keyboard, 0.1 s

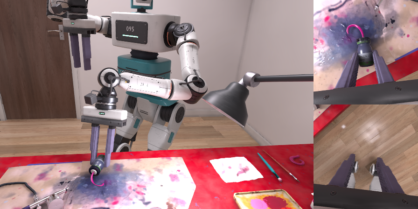R -276 186 815, 1 100 -2, -80 2 60, 52. L -155 423 549, -6 94 -34, -98 0 18, 33. Camera 454, 2 38 93, 100 -5 0

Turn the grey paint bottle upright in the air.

R> d15 f11 s14 k3 l2 L> d1 r15 w1 i2 q3 j2 x10
